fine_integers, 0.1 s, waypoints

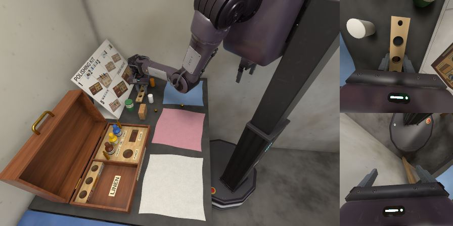R 153 -189 933, 0 0 -100, 0 100 0, 110. L 528 288 838, 0 0 -100, 70 72 0, 35. Base. Camera -237 602 1508, 56 -37 -74, -60 -80 -5
15277,-18945,93282,0,-31396,-17,11000,52822,28818,83804,-11787,-29106,50,3501,0,0,0

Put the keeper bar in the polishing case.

15244,-18851,93312,0,-31405,-13,11000,52822,28818,85304,-11785,-29125,51,2513,-7,10,1
